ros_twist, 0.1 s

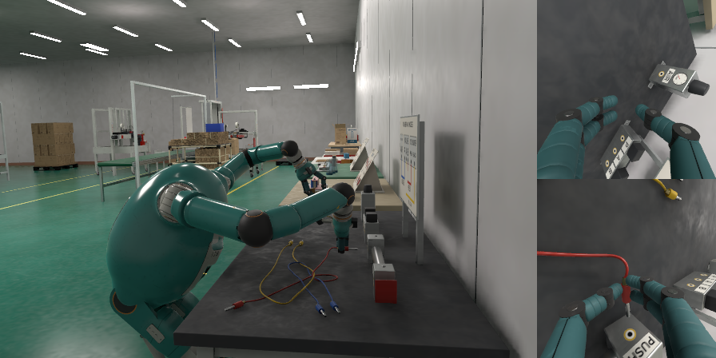R 577 -86 46, -1 58 -81, 6 81 58, 6, tips 0 -14 144, 12 7 146, -12 11 146. L 489 399 149, 53 19 -83, 70 45 55, 24, tips 0 21 145, 12 -20 147, -12 -20 147. Base. Camera 574 -1513 438, -16 98 -12, 99 16 -3

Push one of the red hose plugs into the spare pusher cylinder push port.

right_twist: {linear: {x: 0.000, y: 0.003, z: -0.002}, angular: {x: 0.00, y: 0.00, z: 0.00}}
right_gripper: {position: 0.000}
right_thumb: {thumb_x: 0.000, thumb_y: 0.000, thumb_z: 0.000}
right_index: {index_x: 0.000, index_y: 0.000, index_z: 0.000}
right_middle: {middle_x: 0.000, middle_y: 0.000, middle_z: 0.000}
left_twist: {linear: {x: 0.000, y: 0.000, z: 0.000}, angular: {x: 0.00, y: 0.00, z: 0.00}}
left_gripper: {position: 0.024}
left_thumb: {thumb_x: 0.000, thumb_y: 0.000, thumb_z: 0.000}
left_index: {index_x: 0.000, index_y: 0.000, index_z: 0.000}
left_middle: {middle_x: 0.000, middle_y: 0.000, middle_z: 0.000}
cmd_vel: {linear: {x: 0.000, y: 0.000}, angular: {z: 0.00}}
